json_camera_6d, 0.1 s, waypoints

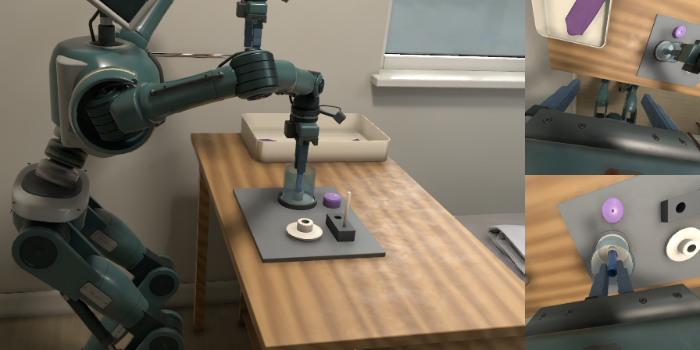R 93 -23 1577, -6 92 39, 18 40 -90, 15. L -28 -337 1676, -7 92 39, 19 39 -90, 110. Base. Camera 691, 7 -92 -39
{"right": {"position": [0.093, -0.023, 1.577], "rotation": [0.982, -0.012, 0.191, 0.180, 0.398, -0.900], "gripper": 0.015}, "left": {"position": [-0.028, -0.337, 1.676], "rotation": [0.980, -0.007, 0.199, 0.186, 0.393, -0.901], "gripper": 0.110}, "base": [0.000, 0.000, 0.000]}

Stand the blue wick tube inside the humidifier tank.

{"right": {"position": [0.093, -0.023, 1.577], "rotation": [0.980, -0.005, 0.198, 0.184, 0.392, -0.901], "gripper": 0.026}, "left": {"position": [-0.028, -0.337, 1.676], "rotation": [0.980, -0.007, 0.199, 0.186, 0.393, -0.901], "gripper": 0.110}, "base": [0.001, 0.000, 0.000]}
